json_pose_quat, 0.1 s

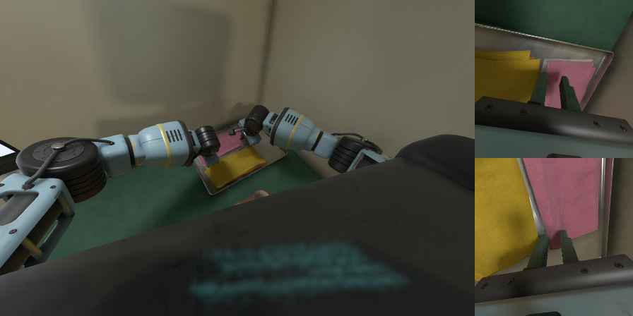R 589 -199 42, 36 9 -93, 90 23 37, 22. L 540 -11 42, 37 8 -93, 90 23 38, 22. Base. Camera 114 -21 608, 56 -17 -81, -29 -96 0
{"right": {"position": [0.589, -0.199, 0.042], "rotation": [0.118, 0.602, 0.776, 0.147], "gripper": 0.022}, "left": {"position": [0.540, -0.011, 0.042], "rotation": [0.122, 0.602, 0.775, 0.149], "gripper": 0.022}, "base": [0.000, 0.000, 0.000]}

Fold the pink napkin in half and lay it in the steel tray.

{"right": {"position": [0.584, -0.200, 0.053], "rotation": [0.112, 0.601, 0.778, 0.143]}, "left": {"position": [0.535, -0.011, 0.053], "rotation": [0.117, 0.603, 0.776, 0.145]}}
